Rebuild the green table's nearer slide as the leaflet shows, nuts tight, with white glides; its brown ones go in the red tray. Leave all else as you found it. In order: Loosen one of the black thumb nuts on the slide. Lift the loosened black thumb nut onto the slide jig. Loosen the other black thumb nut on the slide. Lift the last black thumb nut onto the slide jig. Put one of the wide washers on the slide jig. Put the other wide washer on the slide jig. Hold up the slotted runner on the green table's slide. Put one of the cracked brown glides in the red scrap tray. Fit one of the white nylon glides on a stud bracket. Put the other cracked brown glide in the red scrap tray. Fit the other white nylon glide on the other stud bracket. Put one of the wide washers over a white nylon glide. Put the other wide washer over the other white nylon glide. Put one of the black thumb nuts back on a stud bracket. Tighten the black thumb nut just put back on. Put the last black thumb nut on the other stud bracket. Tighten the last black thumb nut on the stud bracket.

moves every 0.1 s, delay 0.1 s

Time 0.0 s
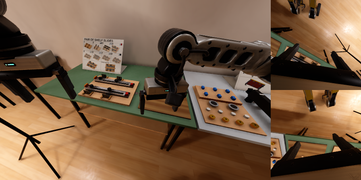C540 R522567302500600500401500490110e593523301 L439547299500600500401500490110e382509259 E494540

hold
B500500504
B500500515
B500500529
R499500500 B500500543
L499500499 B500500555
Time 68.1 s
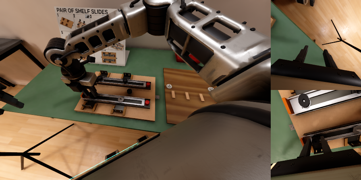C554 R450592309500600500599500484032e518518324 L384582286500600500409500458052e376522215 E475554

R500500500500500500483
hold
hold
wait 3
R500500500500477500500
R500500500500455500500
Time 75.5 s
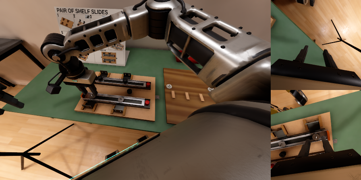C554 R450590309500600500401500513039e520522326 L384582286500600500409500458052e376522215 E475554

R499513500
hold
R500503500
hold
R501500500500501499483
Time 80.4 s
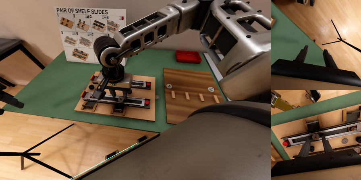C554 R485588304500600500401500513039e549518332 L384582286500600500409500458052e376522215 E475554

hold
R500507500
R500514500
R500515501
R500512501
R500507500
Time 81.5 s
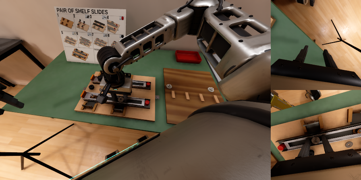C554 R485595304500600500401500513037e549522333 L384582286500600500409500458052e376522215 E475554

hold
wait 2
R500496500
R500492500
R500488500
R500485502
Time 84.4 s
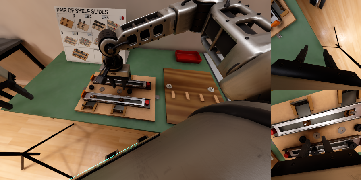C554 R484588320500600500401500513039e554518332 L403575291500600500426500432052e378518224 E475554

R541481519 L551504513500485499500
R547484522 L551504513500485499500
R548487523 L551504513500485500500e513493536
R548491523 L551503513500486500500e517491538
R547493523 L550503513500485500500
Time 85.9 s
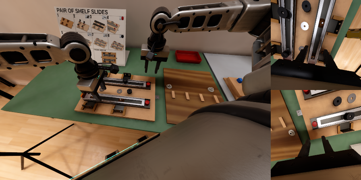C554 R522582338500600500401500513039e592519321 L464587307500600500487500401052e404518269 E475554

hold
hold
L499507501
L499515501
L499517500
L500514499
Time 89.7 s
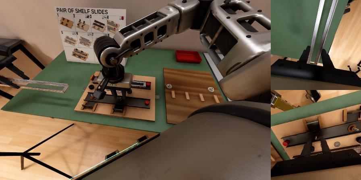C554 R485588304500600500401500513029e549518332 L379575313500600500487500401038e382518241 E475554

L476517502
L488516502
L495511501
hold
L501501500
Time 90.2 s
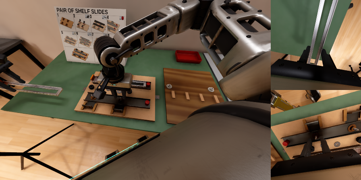C554 R485588304500600500401500513029e550518332 L370582314500600500486500401038e383522243 E475554

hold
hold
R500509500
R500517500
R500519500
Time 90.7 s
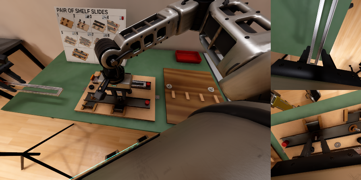C554 R485591304500600500401500513029e549519332 L370582314500600500487500401038e383522243 E475554

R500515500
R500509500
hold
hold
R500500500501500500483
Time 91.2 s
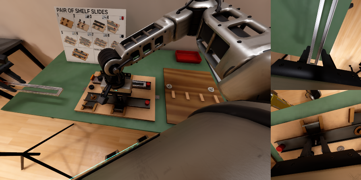C554 R485596304500600500401500513029e548522333 L370582314500600500487500401038e383522243 E475554

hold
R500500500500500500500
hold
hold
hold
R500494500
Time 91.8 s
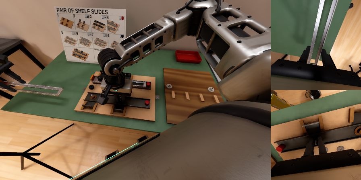C554 R485596304500600500401500513015e548522333 L370582314500600500487500401038e383522243 E475554

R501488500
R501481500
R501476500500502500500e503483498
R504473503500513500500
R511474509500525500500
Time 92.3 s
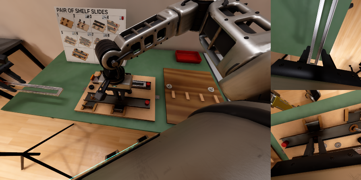C554 R485587304500600500401500517015e551516332 L370582314500600500487500401038e383522243 E475554

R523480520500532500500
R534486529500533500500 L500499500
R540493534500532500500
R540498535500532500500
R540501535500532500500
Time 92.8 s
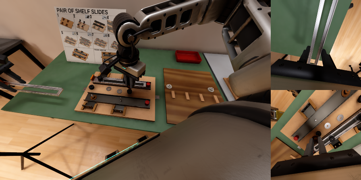C554 R498580316499600500423499563015e569514330 L370582314500600500487500401038e383522243 E475554

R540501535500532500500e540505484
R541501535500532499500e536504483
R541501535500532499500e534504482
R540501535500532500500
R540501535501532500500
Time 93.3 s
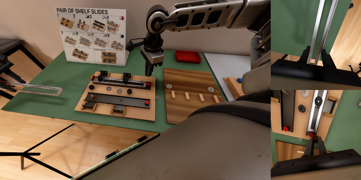C554 R520580335500600500472500596015e591517321 L370582314500600500487500401038e383522243 E475554

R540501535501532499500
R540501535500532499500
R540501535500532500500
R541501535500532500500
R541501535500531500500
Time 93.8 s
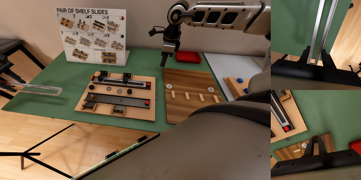C554 R542581353500600500532500595015e601521313 L370582314500600500487500401038e383522243 E475554

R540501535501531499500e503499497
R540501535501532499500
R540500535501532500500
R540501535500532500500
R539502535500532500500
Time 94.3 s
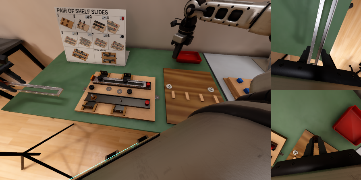C554 R564581372500600500579500561015e603522312 L370582314500600500487500401038e383522243 E475554

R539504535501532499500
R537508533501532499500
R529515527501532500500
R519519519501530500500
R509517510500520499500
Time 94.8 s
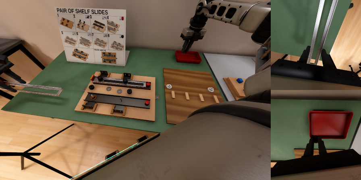C554 R584586390499600500600501499015e594524319 L370582314500600500487500401038e383522243 E475554

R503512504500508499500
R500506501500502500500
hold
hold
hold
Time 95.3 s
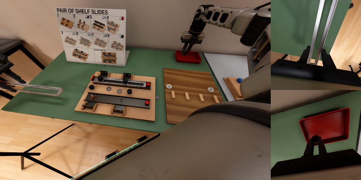C554 R586590392500600500599500486015e593526320 L370582314500600500487500401038e383522243 E475554

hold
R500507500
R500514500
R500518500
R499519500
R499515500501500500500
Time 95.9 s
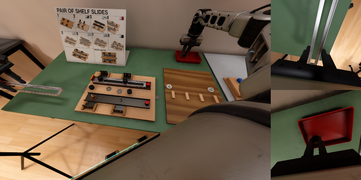C554 R586595392500600500599500486015e592528321 L370582314500600500487500401038e383522243 E475554

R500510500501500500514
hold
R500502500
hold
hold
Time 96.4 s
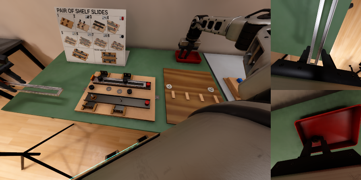C554 R586600392500600501599500486029e592529321 L370582314500600500487500401038e383522243 E475554

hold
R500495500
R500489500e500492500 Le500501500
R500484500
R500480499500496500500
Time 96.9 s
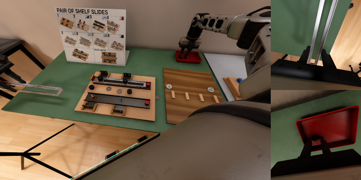C554 R586596392500600501599500486029e592527321 L370582314500600500487500401038e383523243 E475554

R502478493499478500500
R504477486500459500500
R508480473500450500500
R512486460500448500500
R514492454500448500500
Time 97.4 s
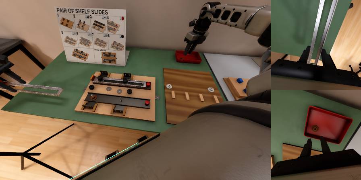C554 R588586383500600500590500544029e600524315 L370582314500600500487500401038e383523243 E475554

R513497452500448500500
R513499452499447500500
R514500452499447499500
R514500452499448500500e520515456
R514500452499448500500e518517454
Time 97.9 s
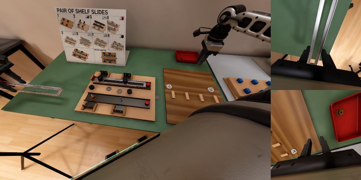C554 R595585358501600501514499599029e618528292 L370582314500600500487500401038e383523243 E475554

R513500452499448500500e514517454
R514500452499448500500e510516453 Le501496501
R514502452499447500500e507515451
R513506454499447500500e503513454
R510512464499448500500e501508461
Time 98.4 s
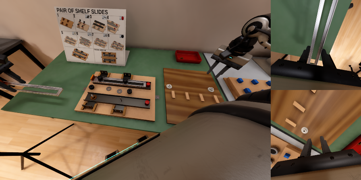C554 R603585330500600501420499560029e625539261 L370582314500600500487500401038e383521243 E475554

R507516475499451499500e500503472
R504515486499467500500
R502511494500484500500
R501506499500495500500
hold
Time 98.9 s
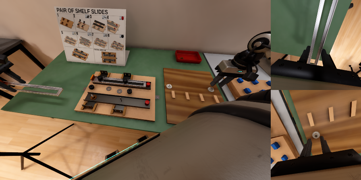C554 R605591323500600501401500513029e625539253 L370582314500600500487500401038e383521243 E475554

hold
hold
R499508499
R498515498
R498517498
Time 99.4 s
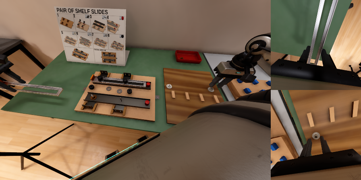C554 R605594323500600500401500513029e625539254 L370582314500600500487500401038e383521243 E475554

R499515499
R500509500e499504501
Re499504500
hold
R500500500500500500483
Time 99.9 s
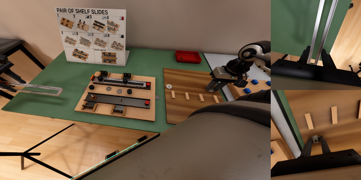C554 R604599322500600500401500513029e625540253 L370582314500600500487500401038e383522243 E475554

hold
hold
hold
hold
hold
R500495500
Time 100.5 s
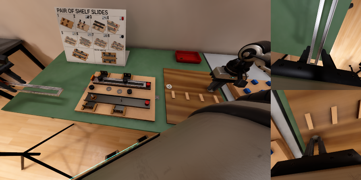C554 R604599322500600500401500513014e625540253 L370582314500600500487500401038e383522243 E475554

R500490499
R500485499
R499481500
R495476500
R487474498e500501505
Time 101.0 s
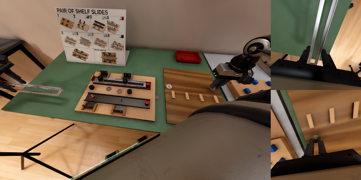C554 R604592322500600500401500514014e625539253 L370582314500600500487500401038e383522243 E475554

R472477496e500502510
R458482495e501499516
R451489495e501495523
R449494496e500495529
R450496504
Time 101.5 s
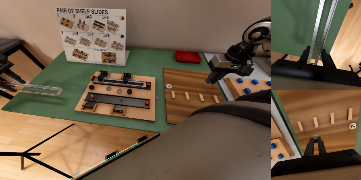C554 R588582321500600501401500513014e625538260 L370582314500600500487500401038e383522243 E475554

R451496512
R450497514
R449497511
R448497506
R448497502
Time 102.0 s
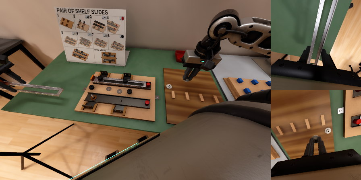C554 R561580325501600500401501513014e621530286 L370582314500600500487500401038e383522243 E475554

R448497498
R449497494
R450497490e464483540
R450497486
R452496482
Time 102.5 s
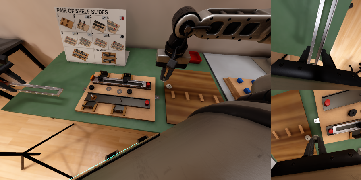C554 R533579323501600500401500513014e604521311 L370582314500600500487500401038e383522243 E475554

R453496478
R455496476
R454496477e447486522
R452497483
R451500490
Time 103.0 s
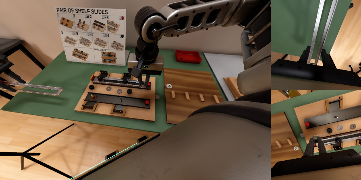C554 R508576312501600500401500513014e578514327 L370582314500600500487500401038e383521243 E475554

R454506494
R461512496
R474517497
R487518499
R497514500
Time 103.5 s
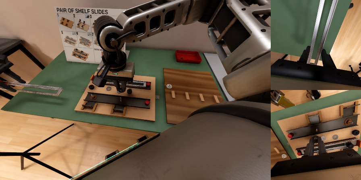C554 R486581308500600500401500513014e553514332 L370582314500600500487500401038e383521243 E475554

R500507500
R500503500
hold
hold
hold
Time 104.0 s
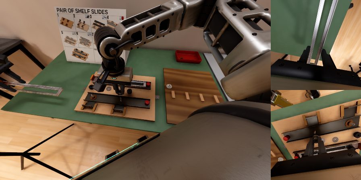C554 R485585308500600500401500513014e552516332 L370582314500600500487500401038e383521243 E475554

R500502494
R499505488
R499507490
R500508495
R500509498
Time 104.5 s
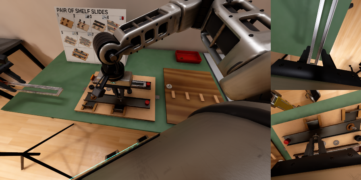C554 R485587305500600500401500514014e550517332 L370582314500600500487500401038e383521243 E475554

R500510499e497501500
R500514500
R500519500
R500517500
R500511500
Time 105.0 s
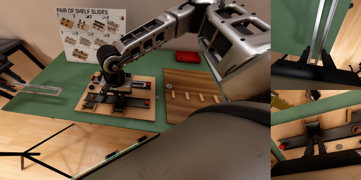C554 R485595304500600500401500513014e549520333 L370582314500600500487500401038e383522243 E475554

R500505500
hold
hold
R500500501500500500515
hold
R500500500
